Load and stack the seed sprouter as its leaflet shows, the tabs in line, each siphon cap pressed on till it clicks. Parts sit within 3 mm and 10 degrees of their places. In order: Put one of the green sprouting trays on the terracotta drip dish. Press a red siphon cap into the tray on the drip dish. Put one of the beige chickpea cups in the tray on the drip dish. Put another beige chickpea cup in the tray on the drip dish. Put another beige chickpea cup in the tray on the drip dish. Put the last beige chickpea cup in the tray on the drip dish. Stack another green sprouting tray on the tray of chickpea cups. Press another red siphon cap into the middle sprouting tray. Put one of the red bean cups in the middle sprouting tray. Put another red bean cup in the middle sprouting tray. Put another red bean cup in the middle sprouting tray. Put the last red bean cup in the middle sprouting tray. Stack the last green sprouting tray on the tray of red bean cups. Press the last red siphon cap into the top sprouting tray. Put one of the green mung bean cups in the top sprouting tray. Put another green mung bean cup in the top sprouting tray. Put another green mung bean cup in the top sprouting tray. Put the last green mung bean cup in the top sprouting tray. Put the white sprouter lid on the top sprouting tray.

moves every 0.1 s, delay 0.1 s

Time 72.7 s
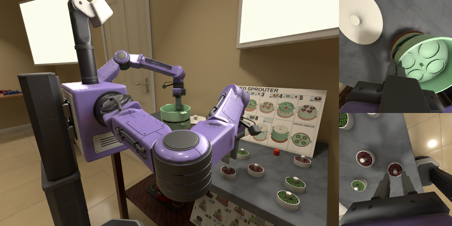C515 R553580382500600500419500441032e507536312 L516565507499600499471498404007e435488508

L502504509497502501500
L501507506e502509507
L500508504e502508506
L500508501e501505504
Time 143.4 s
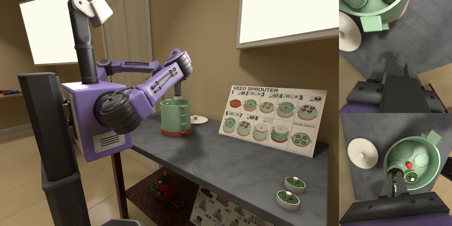C515 R515542501500600500460500409011e512500419 L482557531500600500402500483053e398498533

R500527499e510512497
R500525500e509512498
R499521500e508512498
R500515500e505507499
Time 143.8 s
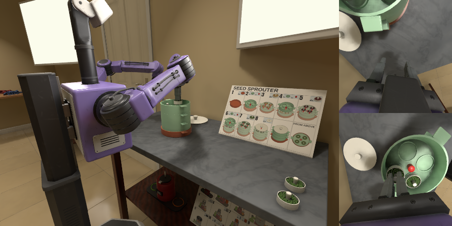C515 R515550501500600500460500409011e515503418 L482557531500600500402500483053e398498533

R499511499
R500507500
R500505500
R500503500
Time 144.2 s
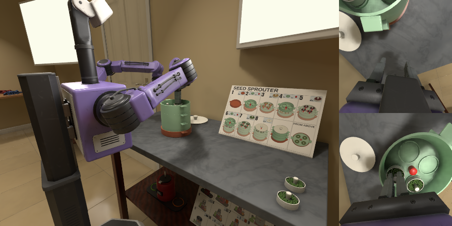C515 R515555501500600500460500409011e516505417 L482557531500600500402500483053e398498533

hold
hold
hold
R500500500500500500515 L506502501501503500500
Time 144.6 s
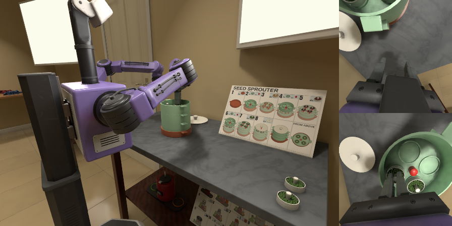C515 R515555501500600500460500409011e516505417 L482557531500600500402500483053e398498533

L513504502502506499500
L525507503504512498500
R500499500 L535510504506516498500
R500491499 L542512505507519497500
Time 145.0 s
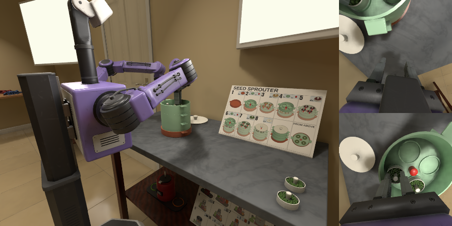C515 R515555501500600500460500409026e516505418 L487558531501600503400501491053e402498533

R501482497 L546513506508521497500e538512495
R507473488 L548514506508522497500e538515494
R514470476500501501500 L549513506509522496500e538517493
R523476461499502502500 L549513505509522496500e537517492
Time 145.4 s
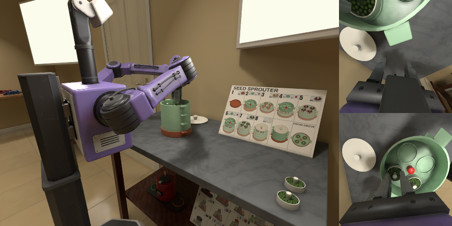C515 R515550499500600500460500409026e516503417 L502563533505599510401503514053e414501531

R530484449499503503500 L550513505509522496500e535518490
R534492442498503503500 L550514505508522496500
R535496439498503503505 L550514506508522496500
R535503439e525504443 L549515506509522496500
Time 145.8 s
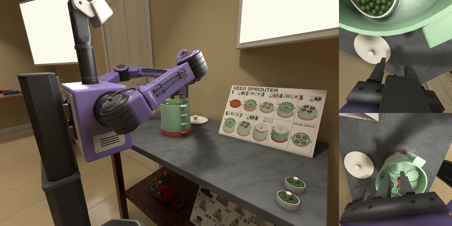C515 R525544483498600499457498410026e523499403 L518567535512598517408505539053e426507528

R536509440e523509443 L549514506509522496500
R536515441e520515444 L549515505509522496500
R537518442e516516445 L549516505508522496500
R537519443e512518447 L545517505508520496500
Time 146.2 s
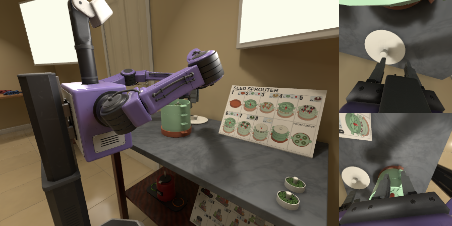C515 R536547464497600499456498410031e531501384 L534572537520596522420503560053e438514522

R537519443e509520448 L539516505507517496500
R537520442 L529515503506513497500
R536520442 L520513502504509498500
R536520442 L512509501
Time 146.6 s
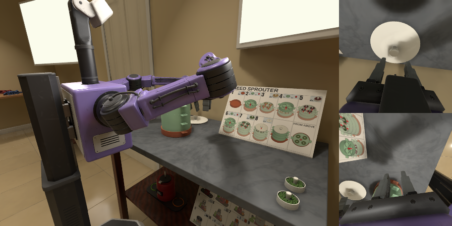C515 R548553445497600499456497410031e534508366 L546577538527593524433500574053e447522514

R536519443 L506505501501503499500
R536519443
R536519443e493523461
R536519443
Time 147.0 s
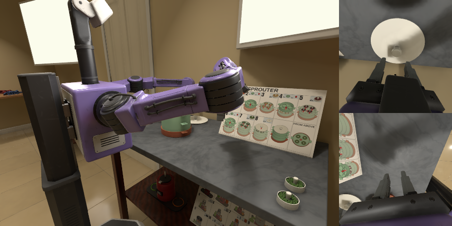C515 R560560427496600499456497410031e533514351 L548579538528593524436500577053e450524511

R536518443
R537518443
R536517443500500499500
R536516443500499499500
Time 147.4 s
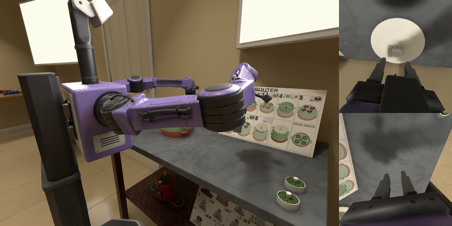C515 R572566408496600499456497410031e530521339 L548579538529593524436500577053e450524511

R536515442500498498500
R537515442
R537515442501498498500
R537515443
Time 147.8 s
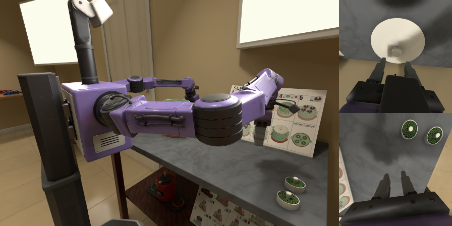C515 R584571389498600499457498410031e526525332 L548579538529593524436500577053e450524511

R536515444500498498500
R533515448500499498500
R528515455500499498500
R521515467
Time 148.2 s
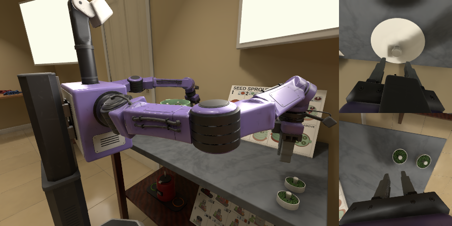C515 R596576371499600500459500409031e524527329 L548579538529593524436500577053e450524511

R513514479
R507510490
hold
hold
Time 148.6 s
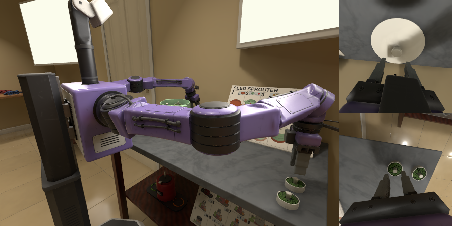C515 R600580364500600500459500409031e524528328 L548579538529593524436500577053e450524511

hold
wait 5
R500506501
R501513501
R501521500
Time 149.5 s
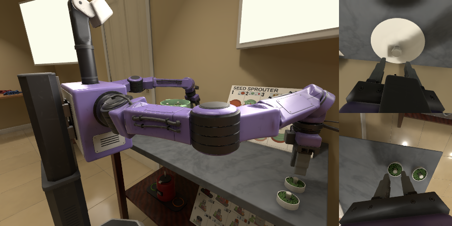C515 R600581364500600500459500409031e524528328 L548579538529593524436500577053e450524511

R501524500
R501522500
R500517500
R500510500
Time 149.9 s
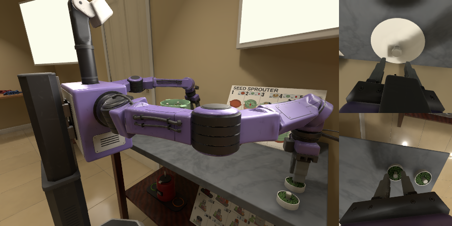C515 R600588364500600500459500409031e524529329 L548579538529593524436500577053e450524511

hold
hold
hold
R500500500500500500469
